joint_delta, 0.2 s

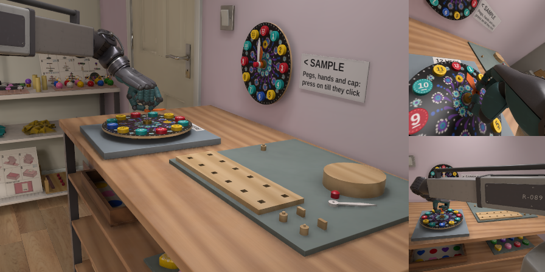R joints -38 83 218 -43 -88 99, 680 329 79, 7 -9 -99, 54 -83 11, 0, tips 18 35 104, 19 60 105, 7 32 70, -8 29 65, -17 31 57. Torso joints 705. Base. Camera 137 -738 350, 55 79 -27, 82 -57 2

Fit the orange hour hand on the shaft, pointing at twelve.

R499492500494507508501t500507495i501491495m500500500r500500499l500500500 B500500500
